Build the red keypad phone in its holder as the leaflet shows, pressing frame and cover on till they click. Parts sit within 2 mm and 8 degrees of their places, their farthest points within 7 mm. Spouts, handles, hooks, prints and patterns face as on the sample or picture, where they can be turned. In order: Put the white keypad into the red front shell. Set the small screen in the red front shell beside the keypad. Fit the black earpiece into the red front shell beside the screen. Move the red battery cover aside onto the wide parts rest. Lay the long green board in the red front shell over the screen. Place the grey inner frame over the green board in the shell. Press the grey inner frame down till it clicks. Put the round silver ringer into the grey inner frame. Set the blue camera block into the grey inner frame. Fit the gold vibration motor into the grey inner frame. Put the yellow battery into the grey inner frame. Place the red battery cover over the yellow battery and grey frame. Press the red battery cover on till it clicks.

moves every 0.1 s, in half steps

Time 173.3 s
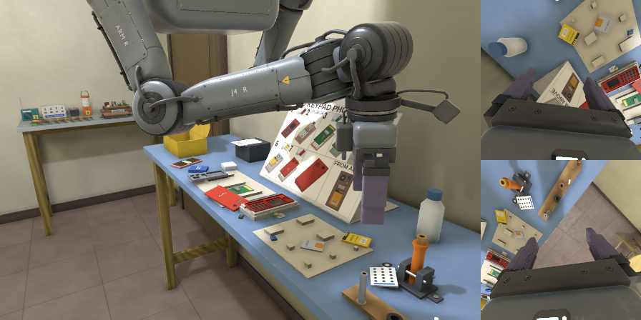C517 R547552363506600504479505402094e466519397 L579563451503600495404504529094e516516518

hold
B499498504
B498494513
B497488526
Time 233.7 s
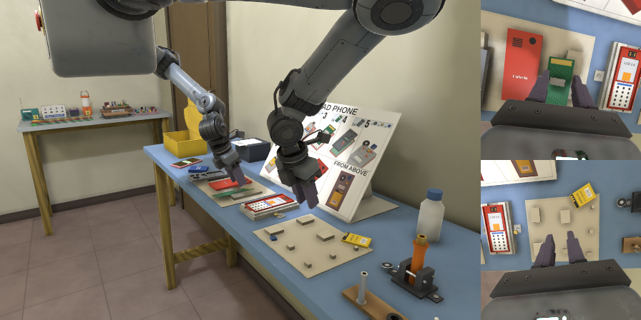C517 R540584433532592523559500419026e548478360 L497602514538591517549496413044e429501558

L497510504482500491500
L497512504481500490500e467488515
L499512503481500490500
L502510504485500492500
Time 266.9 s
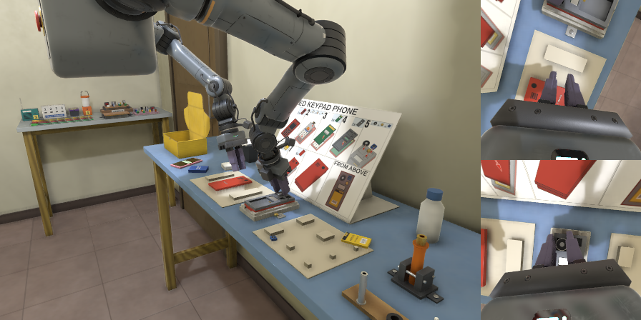C517 R532602493533588534571500430023e537497413 L497592519523593472423500436020e429479565

R499500498511500490500
R499502498504500495500
hold
hold
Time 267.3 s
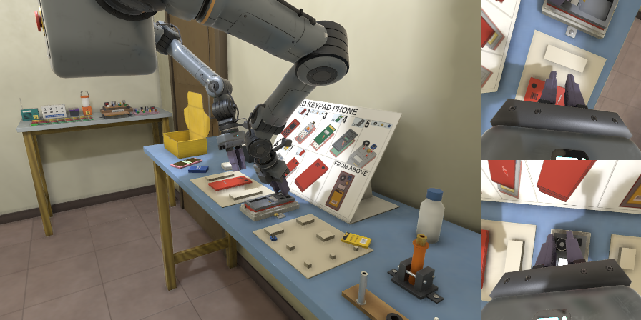C517 R531602493538584539571500430023e538498412 L497592519523593472423500436020e429479565

R500502500498500501510
R500502500498500501508
hold
hold
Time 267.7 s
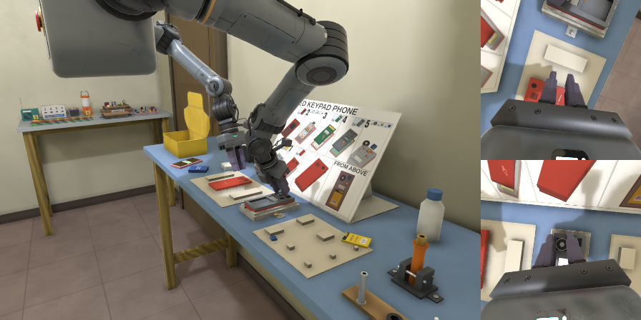C517 R532602493538584538571499430031e538498412 L497592519523593472423500436020e429479565

hold
hold
R499500498
R498490496
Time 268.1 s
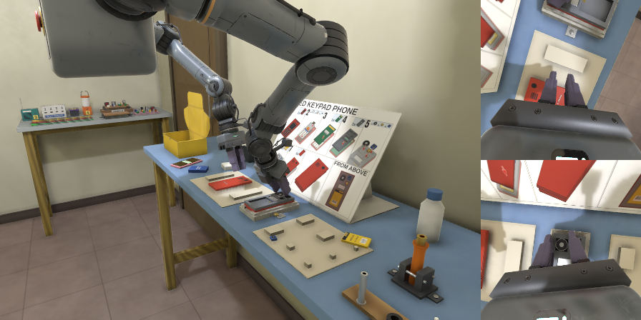C517 R532602493538585538571500430031e538498412 L497592519523593472423500436020e429479565

R498478492500498500500
R497480477498486501500
R491488457497474504500
R485496442497468504500
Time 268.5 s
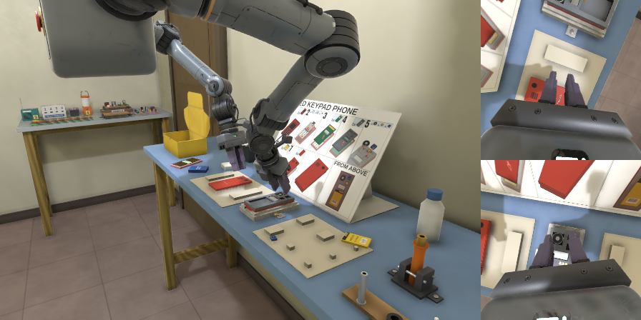C517 R530598488533585541578500438031e542493406 L497592519523593472423500436020e429479565

R483500437496464502500e526472441
R482500435495462503500e522488425
R482500432496464505500e516502410
R482500432495464503500e510508407
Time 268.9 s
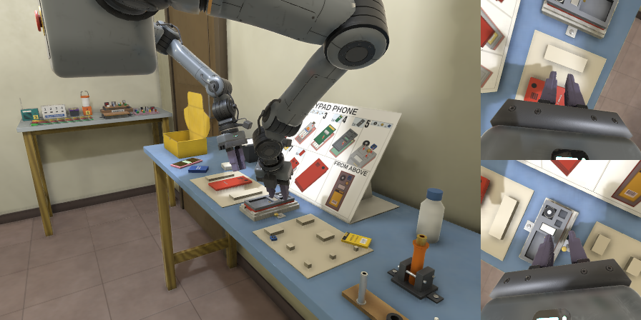C517 R527598473519587545592500461031e547489390 L497592519523593472423500436020e429479565

R483500434496462502500e504506410
R483500434496462502500e500500419
R484500431494464501500e497498422
R485500433494464501500e494496429
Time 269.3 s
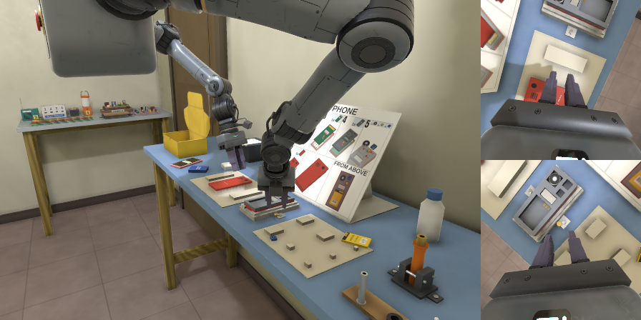C517 R523597458505589545599500488031e547490372 L497592519523593472423500436020e429479565

R482502432496464500500e495488439
R484504440496466500500e494490449
R489508449496470500500e491500457
R491518457496476502500e491504466
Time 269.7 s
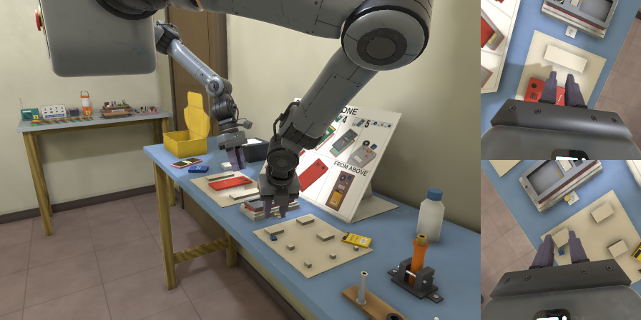C517 R520598445494591542599500514031e546488360 L497592519523593472423500436020e429479565

R491526462496482502500
R493524474497488499500
R496518484499492498500e494512492
R499510494e494510489
